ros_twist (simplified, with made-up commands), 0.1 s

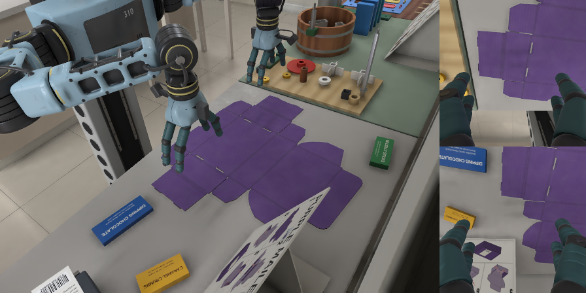R 508 -162 1016, 0 0 -100, 0 100 0, 112, tips 19 -66 131, 19 66 131, -19 66 131, -19 -66 131. L 444 240 977, 0 0 -100, 0 -100 0, 112, tips 19 66 131, 19 -66 131, -19 -66 131, -19 66 131. Base. Camera 903 -520 1486, -49 55 -67, 79 61 -8

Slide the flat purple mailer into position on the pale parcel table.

right_twist: {linear: {x: -0.097, y: 0.115, z: -0.208}, angular: {x: 0.00, y: 0.01, z: -0.09}}
right_gripper: {position: 0.095}
right_thumb: {thumb_x: 0.000, thumb_y: 0.072, thumb_z: 0.020}
right_index: {index_x: 0.000, index_y: -0.101, index_z: 0.020}
right_middle: {middle_x: 0.000, middle_y: -0.101, middle_z: 0.020}
right_ring: {ring_x: 0.000, ring_y: 0.101, ring_z: 0.020}
left_twist: {linear: {x: -0.011, y: -0.001, z: -0.146}, angular: {x: 0.00, y: 0.01, z: -0.09}}
left_gripper: {position: 0.096}
left_thumb: {thumb_x: 0.000, thumb_y: -0.073, thumb_z: 0.020}
left_index: {index_x: 0.000, index_y: 0.102, index_z: 0.020}
left_middle: {middle_x: 0.000, middle_y: 0.102, middle_z: 0.020}
left_ring: {ring_x: 0.000, ring_y: -0.102, ring_z: 0.020}
cmd_vel: {linear: {x: 0.000, y: 0.000}, angular: {z: 0.00}}
